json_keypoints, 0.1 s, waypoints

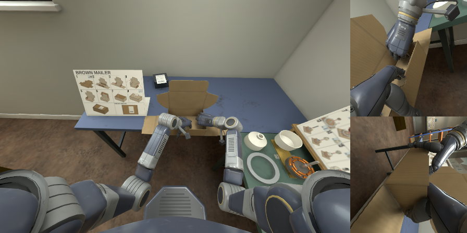R 553 -174 803, 69 -3 -72, 8 100 4, 0, tips 6 35 124, 21 47 125, 4 51 123, -13 49 122, -29 49 110. L 470 -55 798, 0 2 -100, -70 72 1, 96, tips 16 7 123, 21 -104 125, 4 -106 125, -12 -106 122, -28 -104 103. Base. Head 0 53. Camera 100 0 1433, 61 0 -79, 0 -100 0
{"right": {"points": [469.9, -170.0, 889.4, 552.0, -183.7, 802.4, 553.6, -163.8, 803.1], "thumb": [5.9, 35.1, 124.0], "index": [21.0, 47.2, 124.6], "middle": [3.8, 50.8, 123.5], "ring": [-13.3, 48.6, 121.9], "little": [-28.7, 49.1, 109.7]}, "left": {"points": [470.4, -56.9, 917.7, 429.9, -13.1, 798.5, 510.5, -96.5, 796.9], "thumb": [15.8, 7.1, 123.0], "index": [21.2, -103.8, 124.9], "middle": [4.0, -106.2, 125.2], "ring": [-12.5, -106.0, 122.0], "little": [-27.8, -103.8, 102.5]}, "base": [0.0, 0.0, 0.000], "head": [0.001, 0.918]}

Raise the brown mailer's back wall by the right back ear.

{"right": {"points": [473.0, -164.3, 876.2, 552.1, -181.6, 787.1, 554.7, -161.6, 787.8], "thumb": [18.9, 72.1, 107.0], "index": [19.0, 31.2, 116.6], "middle": [4.8, 44.8, 120.5], "ring": [-11.3, 43.5, 119.9], "little": [-27.2, 48.0, 109.2]}, "left": {"points": [468.9, -52.9, 908.5, 427.2, -9.3, 791.8, 501.4, -86.1, 785.6], "thumb": [15.8, 4.1, 124.0], "index": [21.2, -101.8, 124.9], "middle": [4.0, -91.2, 126.2], "ring": [-12.5, -102.0, 122.0], "little": [-27.8, -101.8, 103.5]}, "base": [-0.2, 0.0, 0.000], "head": [0.005, 0.917]}
